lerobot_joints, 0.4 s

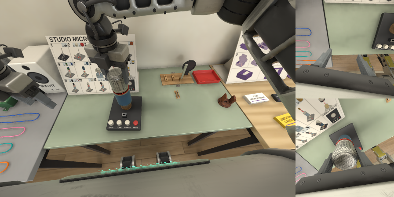R joints 107 1 -98 85 -73 84 -77, 392 76 218, 1 0 -100, -35 -94 0, 63. L joints 112 83 -107 125 95 -93 27, 330 340 191, 0 0 -100, -26 -97 0, 76. Torso joints 373. Base. Head -6 55. Camera 111 -7 475, 57 -6 -82, -11 -99 0
{"right_j1.pos": 106.7, "right_j2.pos": 0.7, "right_j3.pos": -97.6, "right_j4.pos": 85.5, "right_j5.pos": -73.0, "right_j6.pos": 84.3, "right_j7.pos": -76.7, "right_grip.pos": 58, "left_j1.pos": 112.4, "left_j2.pos": 83.4, "left_j3.pos": -106.5, "left_j4.pos": 125.4, "left_j5.pos": 95.1, "left_j6.pos": -93.1, "left_j7.pos": 26.6, "left_grip.pos": 69, "t1.pos": 373.2, "forward.pos": 0.0, "left.pos": 0.0, "turn_left.pos": 0.0, "pan.pos": -6.0, "tilt.pos": 55.0}

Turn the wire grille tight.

{"right_j1.pos": 110.0, "right_j2.pos": 0.1, "right_j3.pos": -101.6, "right_j4.pos": 85.2, "right_j5.pos": -68.9, "right_j6.pos": 81.1, "right_j7.pos": -26.2, "right_grip.pos": 54, "left_j1.pos": 112.4, "left_j2.pos": 83.3, "left_j3.pos": -106.5, "left_j4.pos": 125.3, "left_j5.pos": 95.2, "left_j6.pos": -93.2, "left_j7.pos": 26.6, "left_grip.pos": 69, "t1.pos": 373.0, "forward.pos": 0.0, "left.pos": 0.0, "turn_left.pos": 0.0, "pan.pos": -6.0, "tilt.pos": 55.0}
